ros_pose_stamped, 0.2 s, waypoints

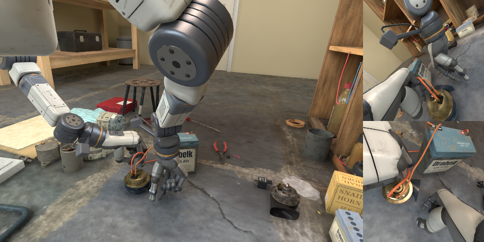R 281 -30 32, -45 -19 -87, 76 43 -48, 10, tips 15 29 125, 15 64 125, 6 44 74, -10 40 66, -21 39 59. L 267 77 74, 41 -2 -91, -91 4 -41, 0, tips 21 -44 80, 17 -49 125, 6 -43 74, -10 -41 66, -22 -39 60. Camera 116 -474 441, 43 83 -37, 89 -44 4
right_pose: {position: {x: 0.2807, y: -0.0297, z: 0.0320}, orientation: {x: -0.492, y: -0.834, z: 0.202, w: 0.148}}
right_gripper: {position: 0.0100}
right_thumb: {thumb_x: 0.0146, thumb_y: 0.0290, thumb_z: 0.1245}
right_index: {index_x: 0.0152, index_y: 0.0641, index_z: 0.1252}
right_middle: {middle_x: 0.0061, middle_y: 0.0439, middle_z: 0.0741}
right_ring: {ring_x: -0.0096, ring_y: 0.0399, ring_z: 0.0663}
right_little: {little_x: -0.0210, little_y: 0.0393, little_z: 0.0594}
left_pose: {position: {x: 0.2673, y: 0.0772, z: 0.0745}, orientation: {x: -0.675, y: 0.708, z: -0.152, w: 0.145}}
left_gripper: {position: 0.0000}
left_thumb: {thumb_x: 0.0206, thumb_y: -0.0443, thumb_z: 0.0802}
left_index: {index_x: 0.0171, index_y: -0.0485, index_z: 0.1248}
left_middle: {middle_x: 0.0059, middle_y: -0.0431, middle_z: 0.0741}
left_ring: {ring_x: -0.0101, ring_y: -0.0405, ring_z: 0.0662}
left_little: {little_x: -0.0223, little_y: -0.0388, little_z: 0.0596}

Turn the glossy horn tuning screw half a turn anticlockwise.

right_pose: {position: {x: 0.2808, y: -0.0295, z: 0.0318}, orientation: {x: -0.492, y: -0.834, z: 0.202, w: 0.148}}
right_gripper: {position: 0.0096}
right_thumb: {thumb_x: 0.0146, thumb_y: 0.0291, thumb_z: 0.1245}
right_index: {index_x: 0.0151, index_y: 0.0639, index_z: 0.1251}
right_middle: {middle_x: 0.0060, middle_y: 0.0439, middle_z: 0.0740}
right_little: {little_x: -0.0208, little_y: 0.0393, little_z: 0.0595}
left_pose: {position: {x: 0.2676, y: 0.0763, z: 0.0685}, orientation: {x: -0.674, y: 0.708, z: -0.152, w: 0.145}}
left_thumb: {thumb_x: 0.0210, thumb_y: -0.0446, thumb_z: 0.0805}
left_index: {index_x: 0.0166, index_y: -0.0487, index_z: 0.1250}
left_middle: {middle_x: 0.0058, middle_y: -0.0431, middle_z: 0.0740}
left_ring: {ring_x: -0.0102, ring_y: -0.0404, ring_z: 0.0666}
left_little: {little_x: -0.0219, little_y: -0.0388, little_z: 0.0602}
